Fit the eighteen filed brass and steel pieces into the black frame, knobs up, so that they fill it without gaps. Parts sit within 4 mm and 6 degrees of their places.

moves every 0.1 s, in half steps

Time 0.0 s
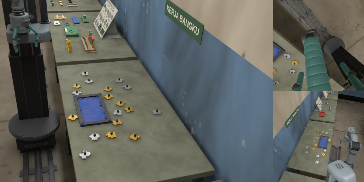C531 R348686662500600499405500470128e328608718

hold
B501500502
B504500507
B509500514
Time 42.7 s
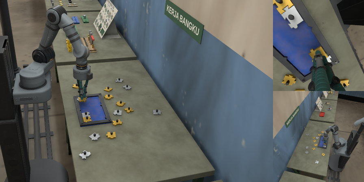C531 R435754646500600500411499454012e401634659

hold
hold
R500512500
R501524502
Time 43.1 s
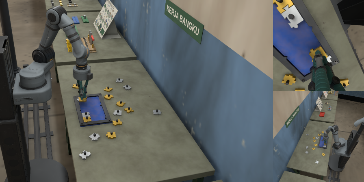C531 R435754646500600500412500453012e401634659

R501526502
R501522502
R500518500
R500516500
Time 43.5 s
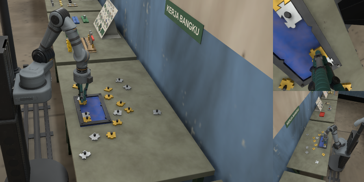C531 R435760646500600500412500453012e405637657

hold
R500502500
hold
hold
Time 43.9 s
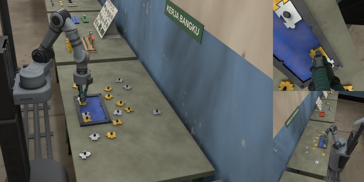C531 R435761646500600500412500453012e406637657

R500502500500500500517
hold
hold
hold
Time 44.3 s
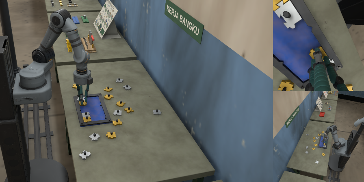C531 R435762646500600500412500453029e406637657

hold
hold
R500492500
R500478500
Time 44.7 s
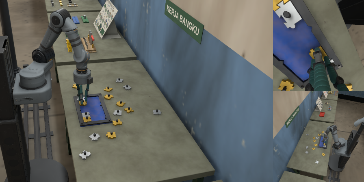C531 R435760646500600500412500453029e406637657

R516470497499500498500
R546470495501502498500
R576480490501504498500
R599492488501506496500
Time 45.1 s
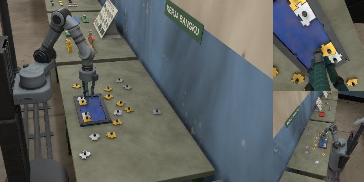C531 R447755645502600500411502455029e407636658

R613498486502508493500e560528485
R621500486504510491500e565532486
R625500487503510489500e570532482
R627500486503510489500e572534481
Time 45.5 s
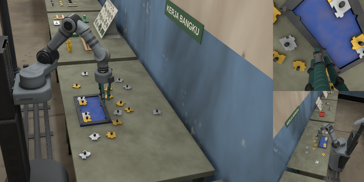C531 R473755642507600502408507462029e422643654

R629502486503510489500e570536482
R629500486502510487500e570538482
R627500486502510487500e568542482
R629502486502512487500
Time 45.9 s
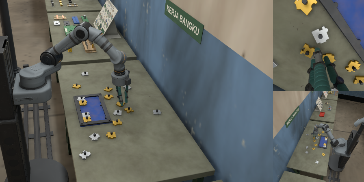C531 R501755639514599502406514469029e438651650

R631502485501512487500
R629500484501510487500
R627500484502510487500
R625500485501508487500
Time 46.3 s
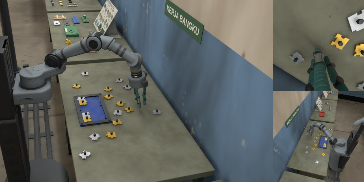C531 R528755636520598501405520477029e455663646

R617502487501508487500
R603506489501506489500
R576510490502504491500
R550514494
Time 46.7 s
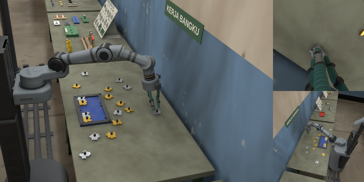C531 R546756634524597501405524480029e469676640

R529512498
hold
hold
R500500500499502498500
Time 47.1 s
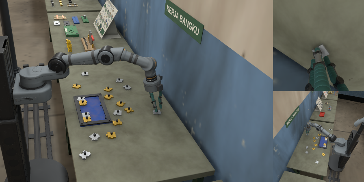C531 R549757634526597501405526481029e472680639

hold
R502500499
R501500502500500500495
R500502506499498498500
R500506508
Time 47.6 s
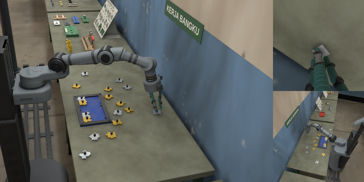C531 R549758634527596501405526481026e471679639

R500506506
R500512500
R500518500
R500520500502500499496
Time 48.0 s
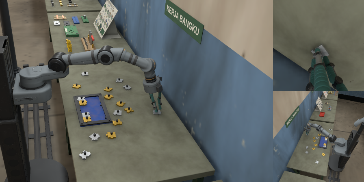C531 R549760635527596500406527480024e471680640

R501514502
hold
R500502500
R500500500500500500480
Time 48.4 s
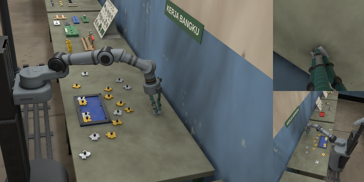C531 R549762635527596501406527481020e471681640

hold
hold
hold
hold
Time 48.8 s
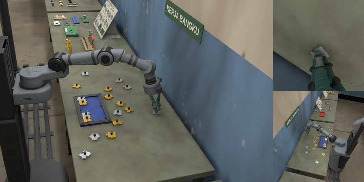C531 R549762635527596501406527481013e471681640

hold
R498502499
R485502498500500506500
R468502499499502513500
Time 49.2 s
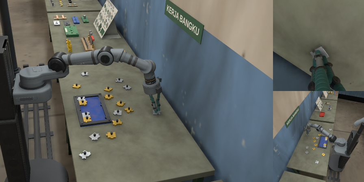C531 R548762635525597501405525481013e471681640

R456500498499500517500
R446500501500500521500
R444500500500500523500
R444502500500500523500
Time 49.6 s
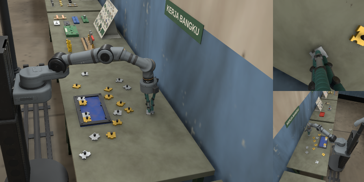C531 R537762635512599500403511481012e471678639

R452502499499500519500
R463500500500500515500
R477500498501500510500
R491500498499500504500
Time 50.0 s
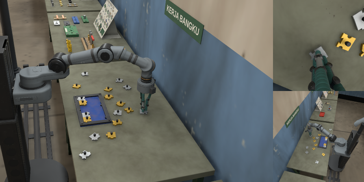C531 R529762634501600500402501481012e471677639

hold
hold
hold
hold
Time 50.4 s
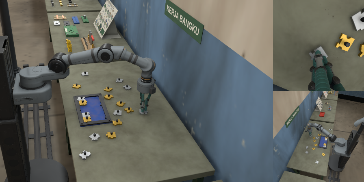C531 R529762634500600500402500481012e471677639

R502486499
R498470501500502500500
R483452505500508500500
R464446512500516500500
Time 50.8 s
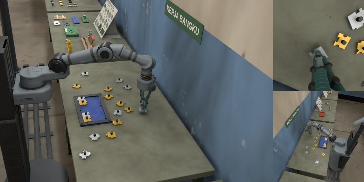C531 R528757635500600500401500483012e469672639

R438460524500526500500
R412480534501536502500e430438545
R393492541499548502500e414444556
R384496544499556502500
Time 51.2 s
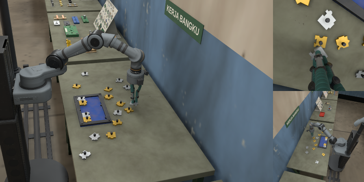C531 R514751640502600501400501505012e454659648

R378500546499560504500
R379500543499562504500
R381500543499562504500
R380498545499562504500
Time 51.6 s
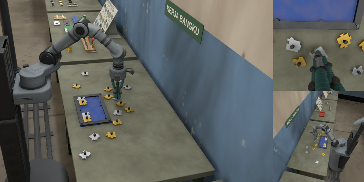C531 R485751651502600501415501553012e433648658

R382498545499560504500
R386500543499556504500
R398502538499544504500
R416504533499534502500
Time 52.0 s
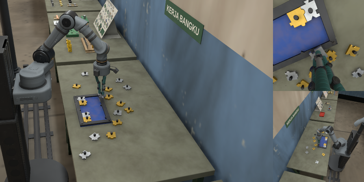C531 R461751660501600501443500582012e414641664

R442508523499524502500
R464512512499514502500
R485510504
hold
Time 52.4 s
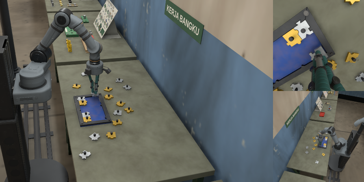C531 R452754663501600500453500588012e409639667

hold
hold
R502504501
R505510503
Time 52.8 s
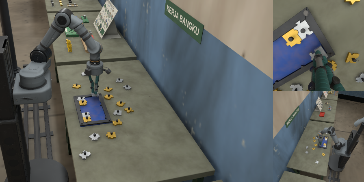C531 R452754663500600500453500588012e409640667

R505516503
R502518501
R500518500
R498518501
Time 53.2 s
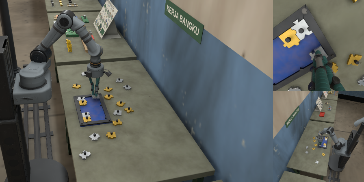C531 R453758664500600500453500588012e412641666

R500516500
R500516500
R500510500
hold
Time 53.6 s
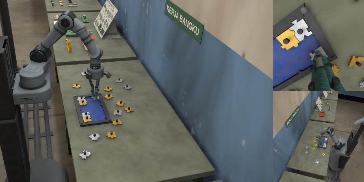C531 R453761664500600500453500588012e413643666

hold
R500504500500500500517
hold
hold
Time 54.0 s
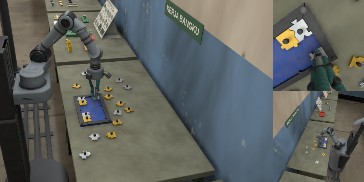C531 R453761664500600500453500588017e414643666

hold
hold
hold
R500492500
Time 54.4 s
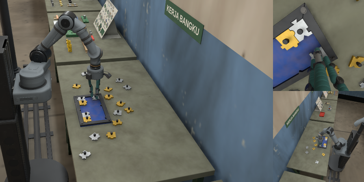C531 R453761664500600500453500588029e414643666

R500480500
R506472486500494500500
R515470458501486502500
R526478432501476502500
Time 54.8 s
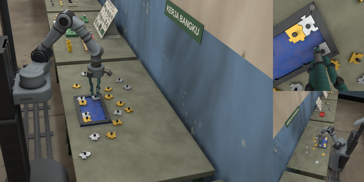C531 R455755658500600500447500585029e412641664

R533490413500468500500
R536498400502458499500
R537502391502452499500
R543502388500446500500e540518436
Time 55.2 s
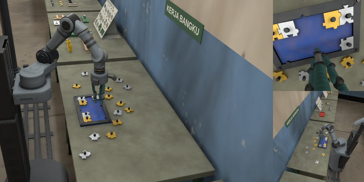C531 R463755636500600501422499563029e420642653

R542500386500442500500e542524436
R542500386499440498500
R542500386499440498500
R543500383499440498500
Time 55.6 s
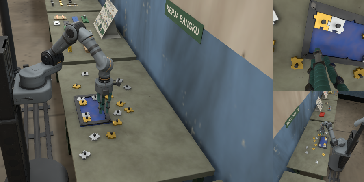C531 R472755610499600501403499523029e430647638

R542502386499442498500
R541502388499446498500
R539500391499452498500
R538502400499458498500
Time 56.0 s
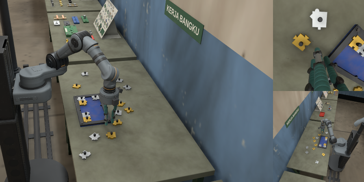C531 R480755589499600500401499489029e440653621

R533506411499464498500
R525512435499474496500
R516516460499484496500
R508514483499492498500
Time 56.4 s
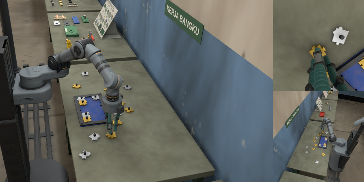C531 R485758574500600500405500468029e445658609

R505506494
hold
hold
hold
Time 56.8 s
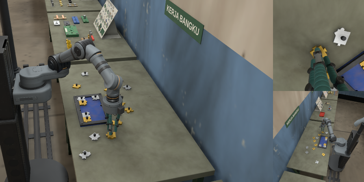C531 R486758573500600500406500467029e446659608

hold
R500502506
R501504510
R500508506
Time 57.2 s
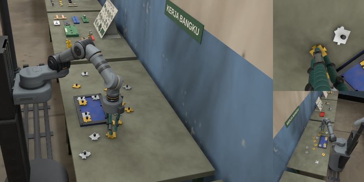C531 R486758574500600500405500467029e446659609

R501514502500500500494
R500520500
R500520500500500500471
R500514500
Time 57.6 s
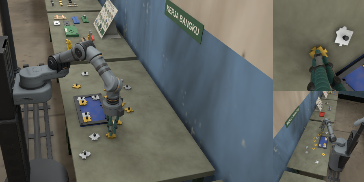C531 R486763575500600500406500467013e447660609

hold
hold
hold
hold
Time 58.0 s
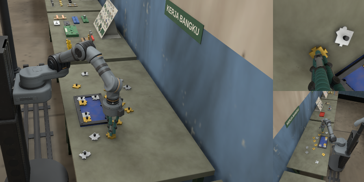C531 R486763575500600500406500467012e447661609

R500498500
R500486500
R499470502
R492452517
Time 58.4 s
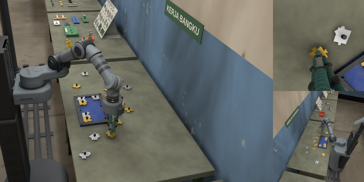C531 R486758575500600500405500467012e446659609

R487444535500498500500
R477458563500496500500
R467480587501496502500
R460494605501494502500e460470578
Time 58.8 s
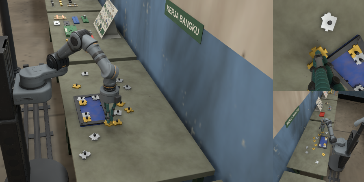C531 R480751590501600500406501465012e439650620

R456498615501494502500e455474584
R453498620501494502500
R453498620501492502500
R455500619501492502500
